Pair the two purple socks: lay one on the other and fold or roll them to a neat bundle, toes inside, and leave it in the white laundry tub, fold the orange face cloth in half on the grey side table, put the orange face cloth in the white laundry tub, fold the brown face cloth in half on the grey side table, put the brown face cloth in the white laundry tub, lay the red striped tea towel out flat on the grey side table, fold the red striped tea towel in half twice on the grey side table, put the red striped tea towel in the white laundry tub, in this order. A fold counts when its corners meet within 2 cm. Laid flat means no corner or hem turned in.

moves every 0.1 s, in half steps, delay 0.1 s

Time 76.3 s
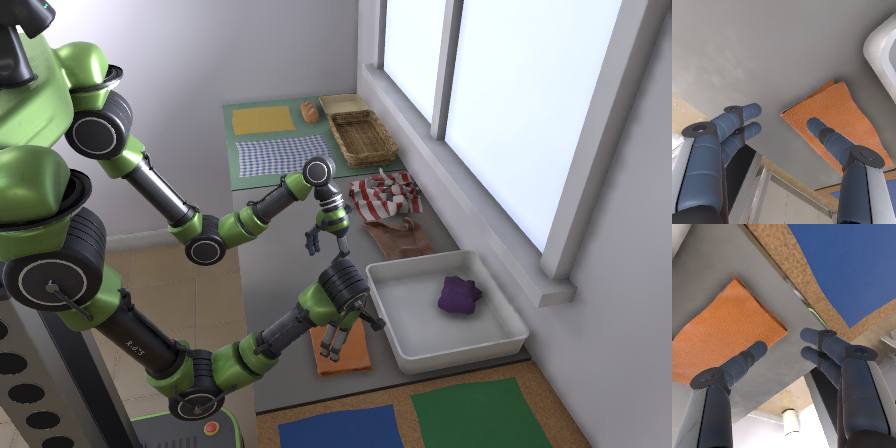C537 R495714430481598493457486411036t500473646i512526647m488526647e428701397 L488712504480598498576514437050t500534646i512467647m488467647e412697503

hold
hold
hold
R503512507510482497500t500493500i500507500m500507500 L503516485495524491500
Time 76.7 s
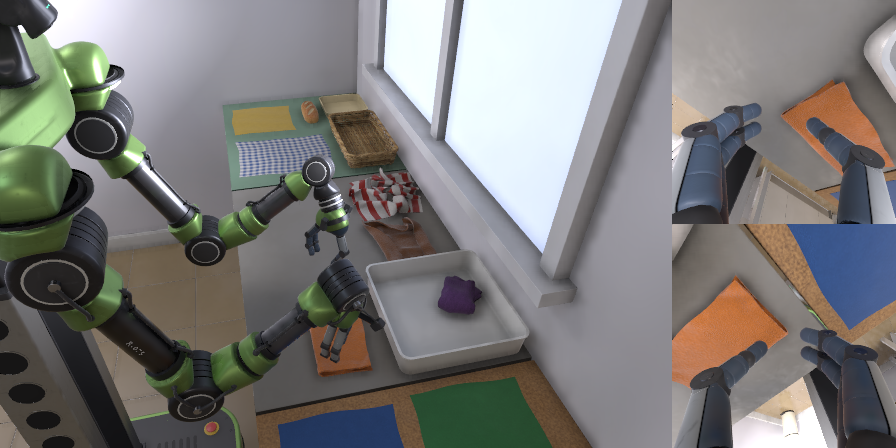C537 R496715430482598493458486410036t500473646i512526647m488526647e427701397 L488712504480598498576514437050t500534646i512467647m488467647e412698503

R511528514518464493500 L507534471491546482500
R518540519524450491500 L513550459487564474500
R521544519525446490500 L515552455486568473500
R521540519524448488500 L513550456486568473500
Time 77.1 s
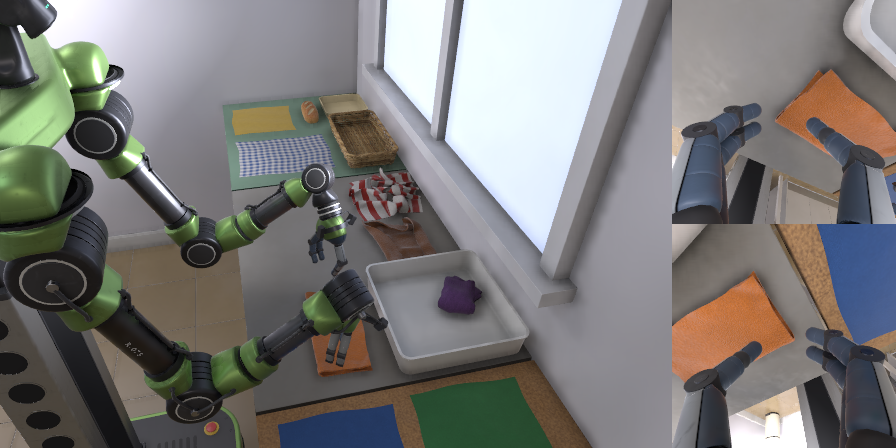C537 R498719433485599499476496403049t500466646i512532647m488532647e427702396 L490717499489599497559504419050t500534646i512467647m488467647e409699502

R518538519522452490500 L511546460487562474500
R514528514519462492500 L509536470489548480500
R509520511513472494500 L505526478491534486500
R504510505507484497500 L503512487494520492500
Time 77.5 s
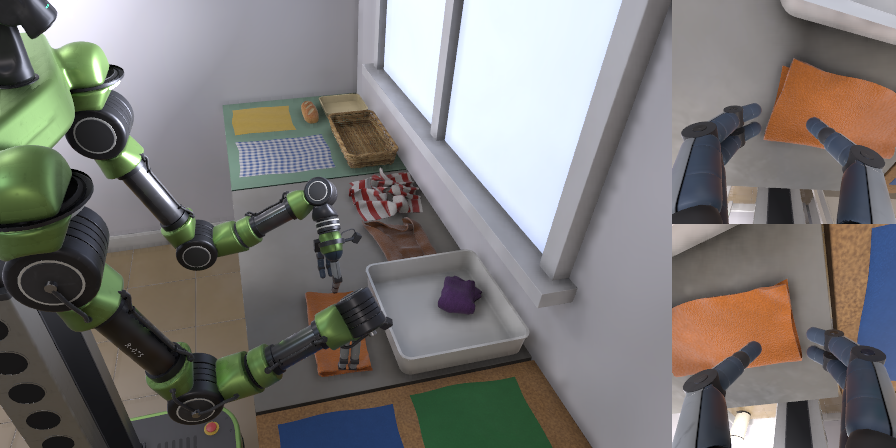C537 R501725436490599508503508400049t500466646i512533647m488533647e428701395 L492725493500600492529492404050t500534646i512467647m488467647e407700501

R500504503
hold
hold
R497520500501496494500 L498520501500504500500
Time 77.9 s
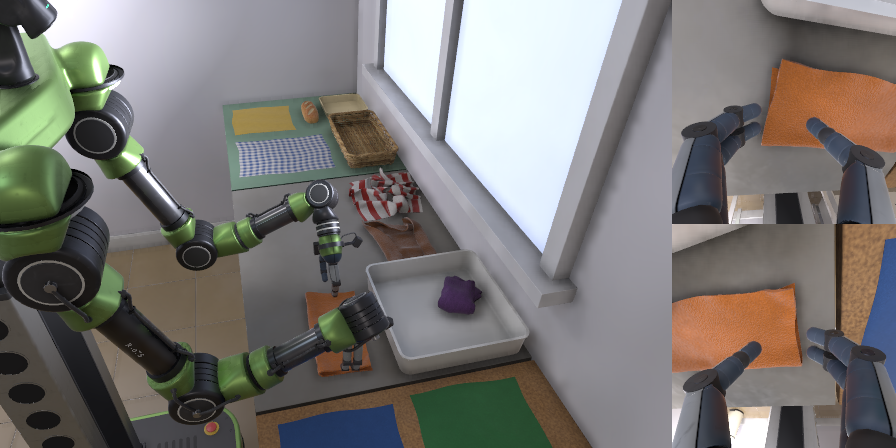C537 R501726436491599510508510401049t500466646i512533647m488533647e428701395 L493726492502599490522489403050t500534646i512467647m488467647e407700501

R497542500501490489500 L498542501500510500500
R497554500501488486500 L497554500500512500500
R497550500501490486500 L497550500500510500500
R497538500 L497536500
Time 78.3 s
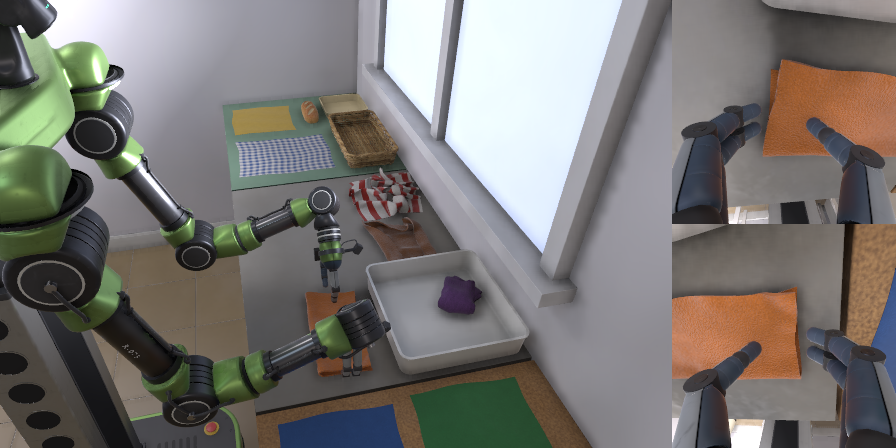C537 R502733436495599510513511401049t500466646i512533647m488533647e426702395 L493732492502599489517489402050t500534646i512467647m488467647e406700501

R497526500501496494500 L497526500
hold
Rt500504500i500495500m500495500 L500506500t500496500i500504500m500504500
R498504504t500505500i500495500m500495500 L501504494t500495500i500505500m500505500
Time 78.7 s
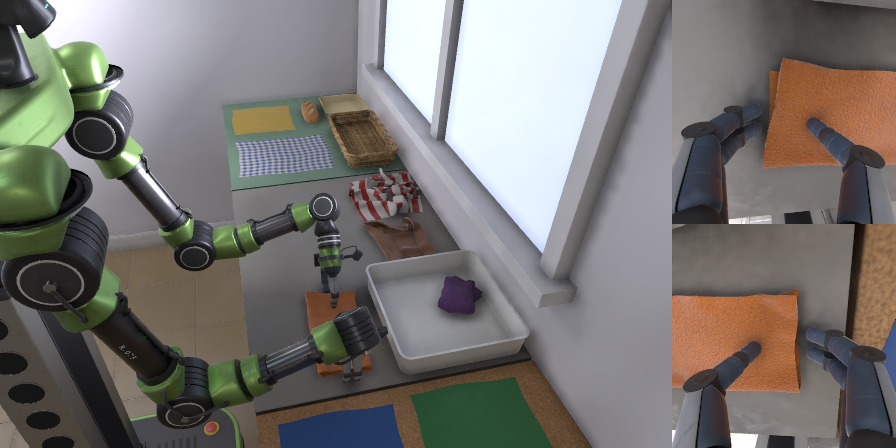C537 R501736436499599510516510402049t500466646i512532647m488532647e423703394 L492736492502599490516490402049t500534646i512467647m488468647e405700501

R496504508t500505500i500495500m500495500 L501504492t500495500i500505500m500505500
R497504513t500506500i500495500m500495500 L500502487t500495500i500505500m500505500
R496504514t500506500i500495500m500495500 L501502486t500495500i500505500m500505500
R496504514t500506500i500495500m500495500 L501502486t500495500i500505500m500505500
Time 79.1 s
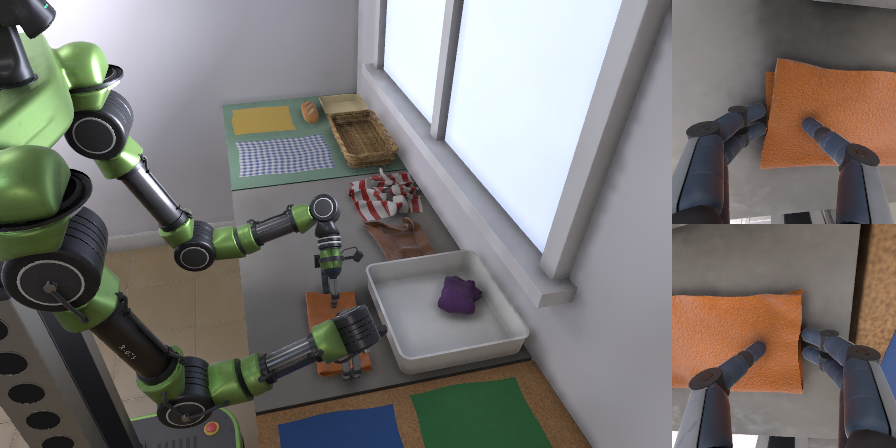C537 R501737438499599510516510402037t500473646i512527647m488527646e423703395 L493737491501599490516490402038t500528646i512473646m488473646e406700501

R494504512t500505500i500495500m500495500 L501502486t500495500i500505500m500505500
R494502512t500505500i500495500m500495500 L501502486t500495500i500504500m500505500
R496502514t500505500i500495500m500496500 L500502484t500495500i500504500m500505500
R496502514t500505500i500495500m500496500 L500500484t500495500i500504500m500504500
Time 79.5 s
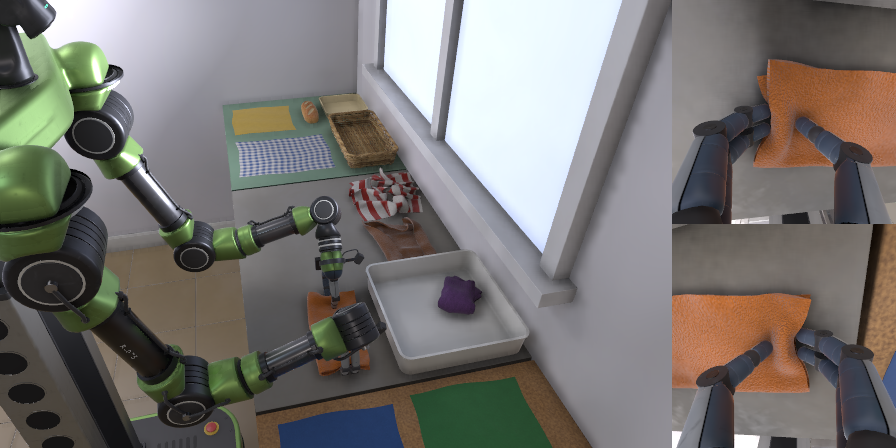C537 R501737440499599510516510402024t500480645i512521646m488522646e423703395 L493737489502599490516490402025t500521645i512478646m488479646e406700500

R497502513t500504500i500495500m500496500 L499500486t500496500i500504500m500504500
R497502513t500504500i500495500m500496500 L500500487t500497500i500504500m500504500
R496502511t500503501i500495500m500496500 L500502487t500497501i500504500m500505500
R496502508t500503501i500495500m500495500 Lt500497501i500504500m500505500
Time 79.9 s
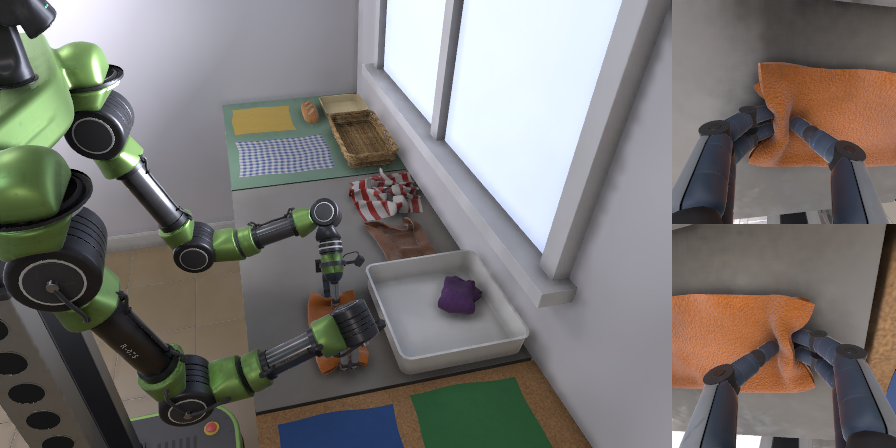C537 R501737442499599510516510402013t500487645i512516647m488518646e423703396 L494737487501599490516489402015t500514645i512482646m488483647e406700500

Rt500503501i500494500m500495500 Lt500497501i500505500m500505500
Rt500504501i500494500m500494500 Lt500496501i500505500m500506500
R498500501t500505500i500493499m500494499 L499498498t500496500i500505500m500506500
R497482500t500500499i500491498m500493499 L497480500t500499500i500506500m500507499
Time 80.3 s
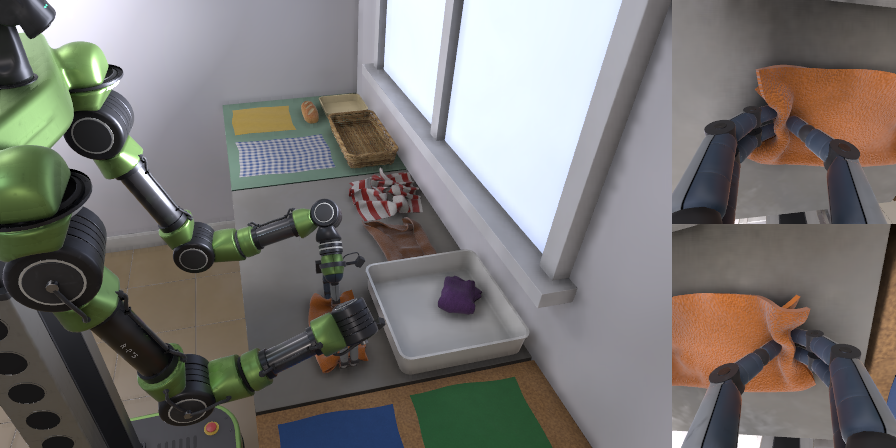C537 R501736443499599511516511402009t500489646i512514648m488516648e423703396 L494737486502599489516489402008t500511646i512486647m488486648e406700500

R499460498t500500499i500496498m500492499 L498458501i500506500m500508499
R499444498 L498442501t500500499i500507499m500508499
R499440498m500493499 L498440501i500508499m500508499
R496458498m500493499 L496460501i500508499m500509498
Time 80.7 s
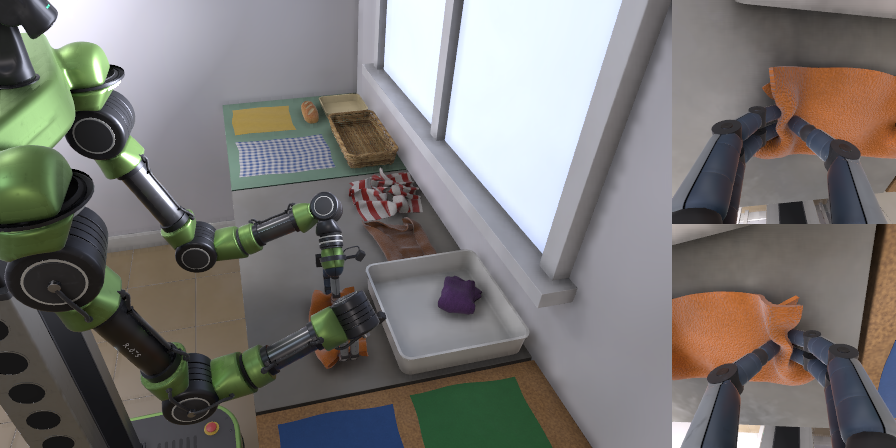C537 R501730443499599510516510402007t500487646i512511647m488511648e424702396 L494730486502599489516489402006t500513646i512491648m488491648e407700500

Rm500492499 Lt500498499i500507499m500509498
Rm500492498 L498494501t500496499i500503498m500504498
Rm500496498 Lt500491497i500506497m500507497
Rt500508497i500495498m500493497 Lt500486494i500510495m500511494
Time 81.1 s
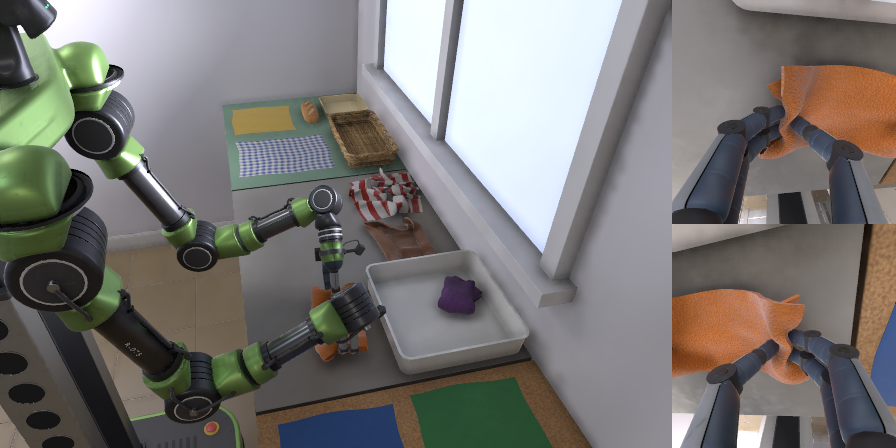C537 R500727442499599510516510402006t500486647i512511647m488508648e426702397 L494727486501599490516489402005t500515647i512494648m488494648e408700500

Rt500513495i500491497m500489495 Lt500484493i500512495m500513494
Rt500516493i500489496m500487494 Lm500513494
Li500511495
R499498498 L499496498502500499500
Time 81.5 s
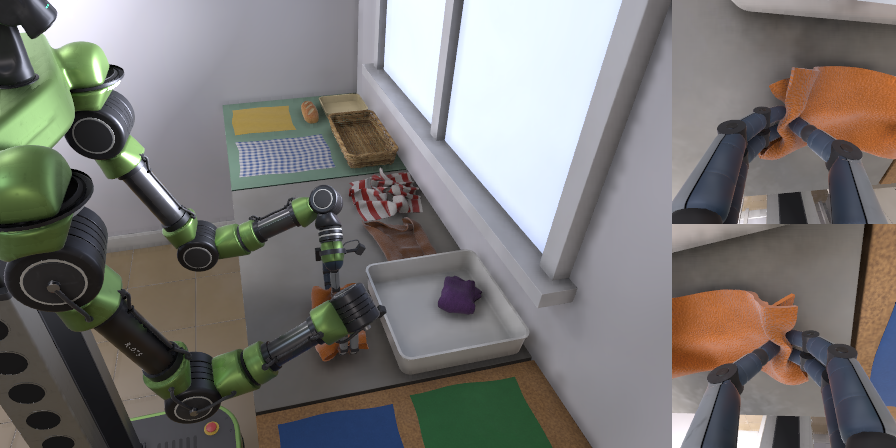C537 R500727442498599510516510402004t500488646i512509646m488508648e426702397 L494727486501599490516489402002t500513646i512495647m488494647e408699500

R508472501499500496500 L506472501504500492500
R521438501498500488500 L518436503508498481500
R545412505499498486500 L538412508510498474500
R562408506497498487500 L556408511508498475500
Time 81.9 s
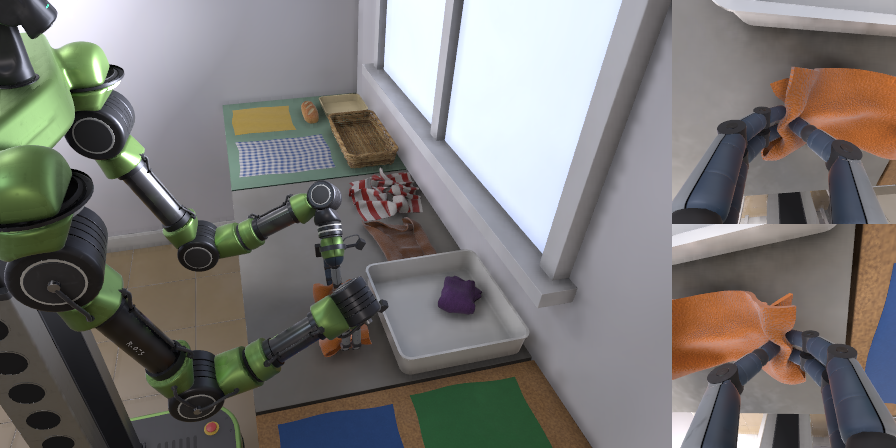C537 R503721442502599510516509402003t500488646i512509646m488508648e427701397 L496721487507599492516491402002t500513646i512495647m488494647e409699500

R590424512497496493500 L580424513507496484500
R612442515496496498500 L605442515
R630464518498496501500 L622466517501494502500
R636484518500496503500 L630484521498494507500
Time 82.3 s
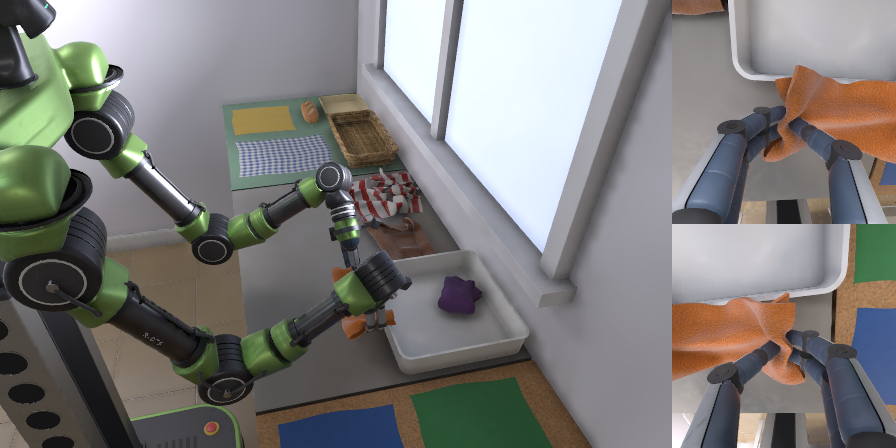C537 R518709445506600508519507402003t500488646i512509646m488508648e441695401 L510709489516599496517493402002t500513646i512495647m488494647e418694500

R630506518 L624506520498494510500
R618524518502496499500 L613522519498496510500
R594546514 L591544514499498508500
R570562510499498496500 L567562510499498506500
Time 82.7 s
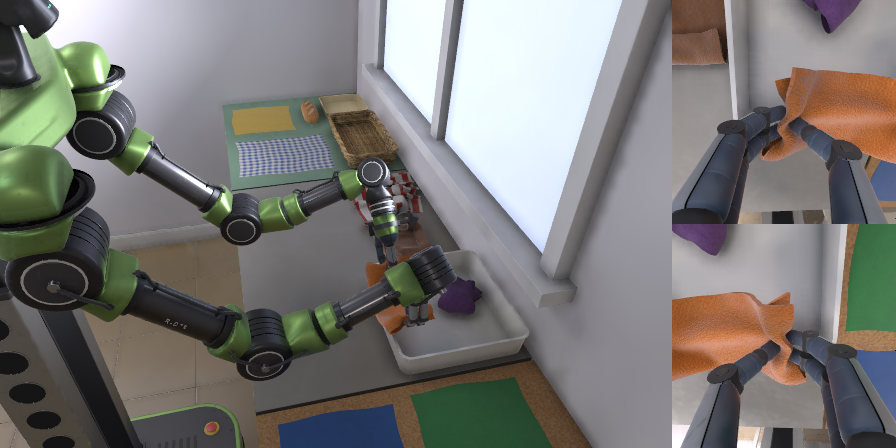C537 R540710448503600508521507402003t500488646i512509646m488508648e459681405 L531710492510599495520493402002t500513646i512495647m488494647e437681503

R546578506 L543578506
R527584504 L524584504500498497500
R511580501 L510580502501500492500
R503570500 L501570502501500489500
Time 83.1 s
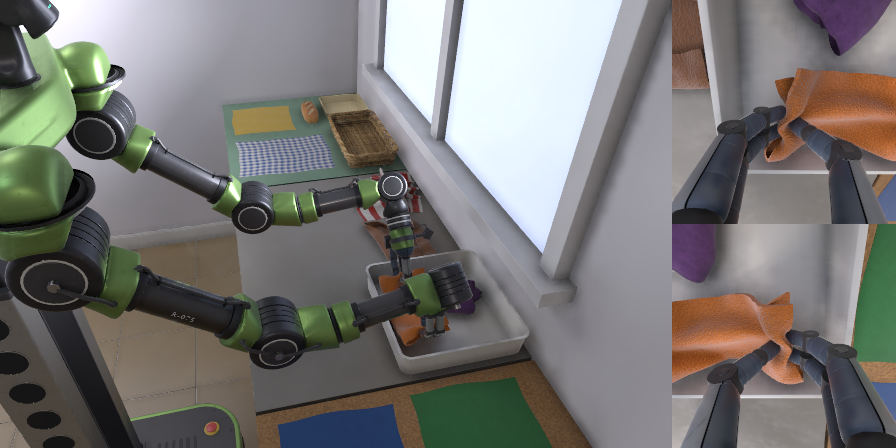C537 R548723449504600508521507403003t500488646i512509646m488508648e465674406 L539723493508600495521494402002t500513646i512495647m488494647e444672504

R497552500 L497552500501500489500
R497534500502500499500 L497536500502500490500
R497518500
L497508500
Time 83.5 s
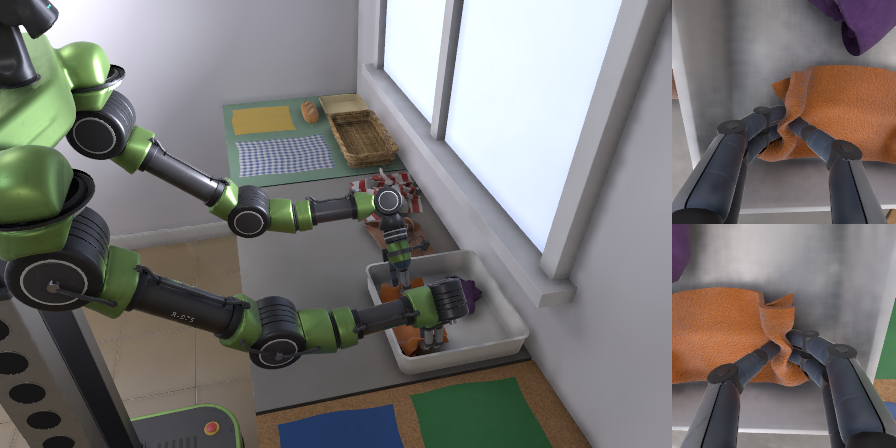C537 R549732449505600508521507403003t500488646i512509646m488508648e466674406 L539732493514599496520493402002t500513646i512495647m488494647e442675503

hold
Rm500487494
L497498500
hold
Rt500513494i500492496m500488494 Lt500486494i500510495m500512494
Rt500506496i500499498m500496496 Lt500494497i500502498m500503497
R497496503t500494499i500509500m500509499 L497496497t500505499i500489499m500489499
